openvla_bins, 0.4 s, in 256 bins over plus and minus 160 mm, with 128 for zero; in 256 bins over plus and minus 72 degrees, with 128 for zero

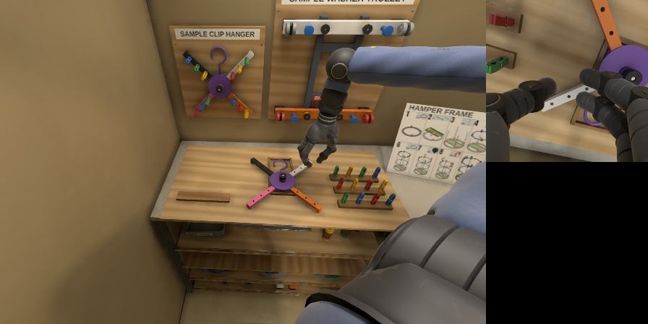R 275 -9 878, -2 74 67, -98 11 -15, 24, tips 0 -24 176, 15 23 178, -15 22 178. Base. Head -32 41. Camera 1545, -1 -74 -67

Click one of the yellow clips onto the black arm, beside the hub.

140 127 129 128 123 123 9 128 133 127 128 123 127 128 123 127 128 128 128 128 128
